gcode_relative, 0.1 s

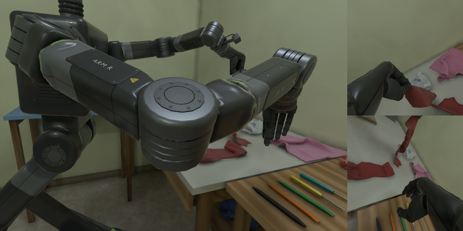R 570 -181 942, 0 0 -100, 53 85 0, 37, tips 15 21 124, 21 73 125, 4 73 125, -12 73 122, -28 75 109. L 624 166 1088, 26 11 -96, -88 -39 -28, 0, tips 13 -43 121, 21 -46 124, 2 -47 126, -13 -47 122, -27 -49 109. Base. Camera 235 -663 1139, 13 96 -26, 99 -12 4

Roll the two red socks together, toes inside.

T1 G91 G1 X-0.1 Y0.4 Z0.1 A0.0 B0.0 C0.0 S37.1
T2 G91 G1 X-5.1 Y5.7 Z-6.4 A0.0 B0.3 C0.0 S0.0
